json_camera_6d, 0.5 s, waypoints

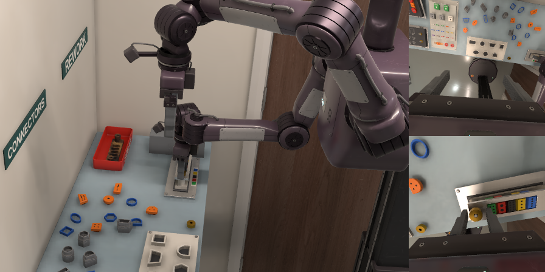R -71 114 1904, -7 86 51, 17 -49 86, 36. L -71 -39 1276, -7 86 51, 1 -51 86, 110. Base. Camera 1138, 7 -86 -51
{"right": {"position": [-0.071, 0.114, 1.904], "rotation": [-0.983, -0.145, 0.109, 0.167, -0.491, 0.855], "gripper": 0.036}, "left": {"position": [-0.071, -0.039, 1.276], "rotation": [-0.997, -0.065, -0.032, 0.005, -0.507, 0.862], "gripper": 0.110}, "base": [0.000, 0.000, 0.000]}

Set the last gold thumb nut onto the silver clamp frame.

{"right": {"position": [-0.069, 0.098, 1.892], "rotation": [-0.934, 0.123, -0.335, -0.350, -0.497, 0.794], "gripper": 0.036}, "left": {"position": [-0.071, -0.039, 1.276], "rotation": [-0.997, -0.066, -0.032, 0.005, -0.507, 0.862], "gripper": 0.110}, "base": [0.000, 0.000, 0.000]}
